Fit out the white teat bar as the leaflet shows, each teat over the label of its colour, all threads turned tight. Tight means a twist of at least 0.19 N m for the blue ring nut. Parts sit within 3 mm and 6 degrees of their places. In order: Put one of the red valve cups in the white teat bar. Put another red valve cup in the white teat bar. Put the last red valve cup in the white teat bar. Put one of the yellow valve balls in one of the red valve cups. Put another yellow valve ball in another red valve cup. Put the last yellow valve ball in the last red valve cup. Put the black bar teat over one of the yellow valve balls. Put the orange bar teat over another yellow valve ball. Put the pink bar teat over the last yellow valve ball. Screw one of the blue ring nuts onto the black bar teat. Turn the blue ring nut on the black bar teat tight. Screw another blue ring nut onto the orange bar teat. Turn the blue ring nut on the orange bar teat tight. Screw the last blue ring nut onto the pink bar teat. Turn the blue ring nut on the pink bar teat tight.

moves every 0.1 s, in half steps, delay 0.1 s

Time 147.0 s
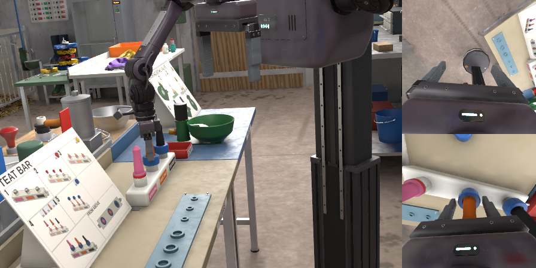C517 R443642661501600500476500597063e483514687 L507549479500600500437500577110e582468476

R504496500500388500500
R503496499499388502500
R503498499499388502500
R503498499500390500500e493498496
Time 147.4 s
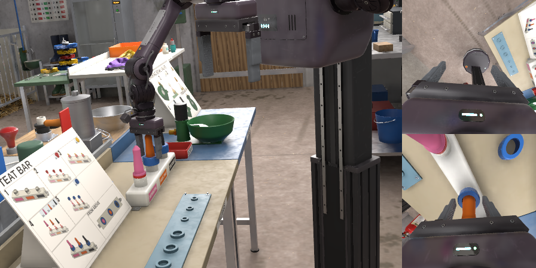C517 R444642661500600500407500536063e482512686 L507549479500600500437500577110e582468476

R503498499500390500500
R503498499500388500500
R503498499500388500500
R503498499499388502500e497500498
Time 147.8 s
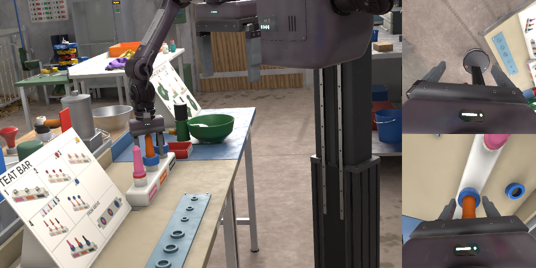C517 R444642661501600500411501454063e481511685 L507549479500600500437500577110e582469476

R503498499499388502500
R502498501500390500500
R502498501500390500500
R503498499499388502500e497500498
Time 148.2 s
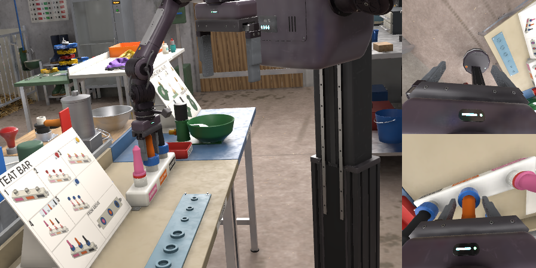C517 R444642661500600500476500403063e480510684 L507549479500600500437500577110e582469476

R503498499499388502500
R500498500499388502500
R503498499502394501500
R503498499502416501500
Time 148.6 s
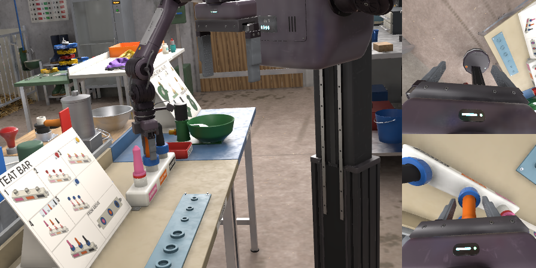C517 R443642661500600500549500413063e480509684 L507549479500600500437500577110e582469476

R503498499500444500500e501504503
R503498499500472500500
hold
hold
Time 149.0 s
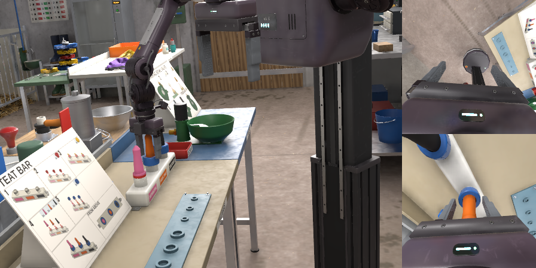C517 R443642661500600500583500444063e479510684 L507549479500600500437500577110e582468476

R502498501500500500500
hold
R503498499
R503498499500500500481
